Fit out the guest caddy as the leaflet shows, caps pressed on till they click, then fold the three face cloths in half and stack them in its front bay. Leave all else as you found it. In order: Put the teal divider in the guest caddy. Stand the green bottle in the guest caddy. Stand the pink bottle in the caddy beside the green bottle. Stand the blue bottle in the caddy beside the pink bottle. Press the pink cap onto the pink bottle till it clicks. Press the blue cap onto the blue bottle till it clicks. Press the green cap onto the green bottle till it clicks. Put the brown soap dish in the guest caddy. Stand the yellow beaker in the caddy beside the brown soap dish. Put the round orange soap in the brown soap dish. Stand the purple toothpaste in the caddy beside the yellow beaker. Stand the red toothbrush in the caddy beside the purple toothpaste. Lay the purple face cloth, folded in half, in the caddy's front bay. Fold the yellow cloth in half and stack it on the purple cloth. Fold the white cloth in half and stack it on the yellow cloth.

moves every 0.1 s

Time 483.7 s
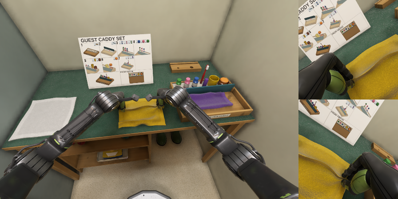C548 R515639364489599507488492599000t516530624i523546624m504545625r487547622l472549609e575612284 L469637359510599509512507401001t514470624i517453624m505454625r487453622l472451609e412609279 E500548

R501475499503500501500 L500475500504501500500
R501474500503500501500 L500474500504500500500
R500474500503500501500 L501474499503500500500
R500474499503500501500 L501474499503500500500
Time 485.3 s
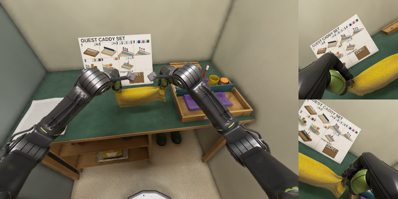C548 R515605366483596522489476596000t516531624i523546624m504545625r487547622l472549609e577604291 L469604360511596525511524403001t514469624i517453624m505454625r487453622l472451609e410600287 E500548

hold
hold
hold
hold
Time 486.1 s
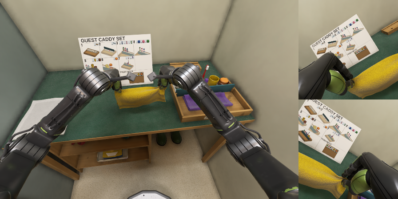C548 R515605366483596522489476596000t516531624i523546624m504545625r487547622l472549609e577604291 L469604360511596525511524403001t514469624i517453624m505454625r487453622l472451609e410600287 E500548

hold
hold
hold
R503498501 L502498500
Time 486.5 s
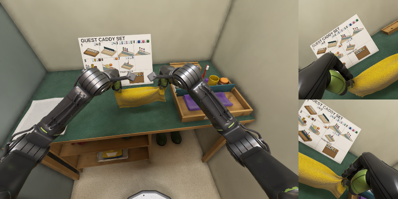C548 R515605366483596522489476596000t516531624i523546624m504545625r487547622l472549609e577604291 L469604360511596525511524403001t514469624i517453624m505454625r487453622l472451609e410600287 E500548

R505497503501499500500 L505498501501499500500
R509496506501497500500 L510497502501497500500
R514496509501496500500 L515496503501496500500
R519495512501496500500 L520495504501495501500
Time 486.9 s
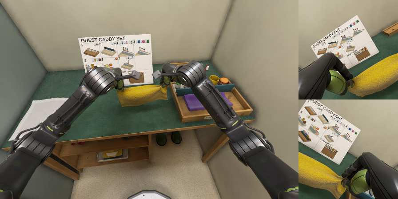C548 R519604369483596522486475596000t516531624i523546624m504545625r487547622l472549609e580603291 L473603362510596526515525404001t514469624i517453624m505454625r487453622l472451609e415601290 E500548

R520494514501495501500 L522495505501495501500
R521494515501494501500 L523494506501495500500
R521494515502494500500 L523495506501494500500
R521494515502494500500 L523494506501494500500
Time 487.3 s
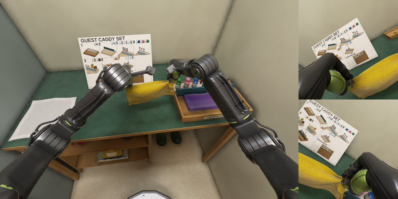C548 R527603375480596522478474594000t516531624i523546624m504545625r487547622l472549609e585600291 L482601364507596528522526406001t513469624i517453624m505454625r487453622l472451609e426600295 E500548

R521494515501494500500 L523494506501494500500
R521494515501494500500 L523494506501494501500
R520493515502495500500 L523495505502494501500e525491511
R520494515502495501500 L523495505502494500500
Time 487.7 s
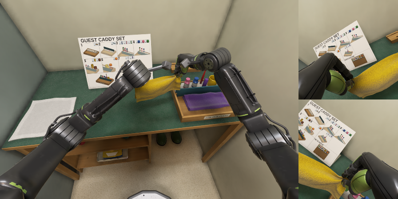C548 R536601382478595522470472591000t516531624i523546624m504545625r487547622l472549609e590595292 L492599367504595530530528409001t513469624i517453624m505454625r487453622l472451609e437597300 E500548

R518494515501494501500t501519494 L522494506501494500500
R516495513501495500500 L520495505501495500500
R513495510501496500500 L516496504501496500500
R509496506501497500500 L510497502
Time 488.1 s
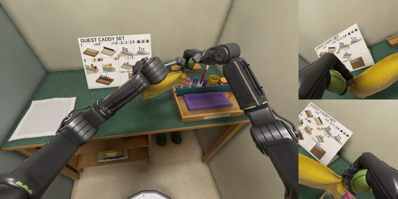C548 R543599388476595521463471588000t516531624i523546624m504545625r487547622l472549609e591591294 L501597370501595532537529412001t513469624i517453624m505454625r487453622l472451609e447594303 E500548

R505496503 L505497501501499500500
R501498501 L501498500501499500500
hold
hold
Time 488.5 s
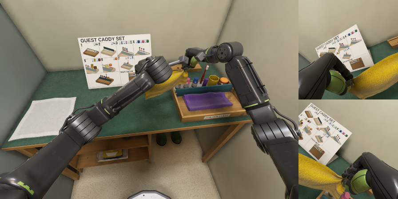C548 R545599390475594521462470588000t516531624i523546624m504545625r487547622l472549609e591591295 L503597371501595532538530413001t513469624i517453624m505454625r487453622l472451609e449593303 E500548

hold
hold
hold
R498498498
